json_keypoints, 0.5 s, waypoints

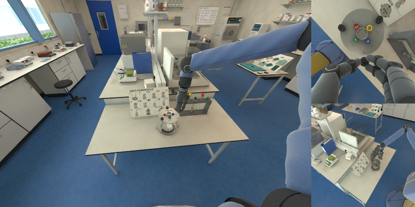R 702 -268 1081, 0 0 -100, 73 -69 0, 11, tips 0 -17 176, 15 17 177, -15 16 178. Base. Camera 141 -16 1641, 76 -9 -65, -12 -99 0
{"arm": {"points": [702.2, -267.8, 1200.8, 690.3, -257.5, 1080.8, 713.2, -279.1, 1080.8], "thumb": [0.0, -17.2, 175.6], "index": [15.2, 17.2, 177.4], "middle": [-15.2, 16.3, 177.7]}, "base": [0.0, 0.0, 0.000]}

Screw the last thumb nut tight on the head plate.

{"arm": {"points": [702.3, -267.6, 1141.2, 694.3, -261.2, 1021.3, 709.1, -274.6, 1021.2], "thumb": [0.0, -7.5, 171.8], "index": [15.2, 9.1, 174.7], "middle": [-15.2, 9.2, 175.7]}, "base": [0.0, -0.1, 0.000]}
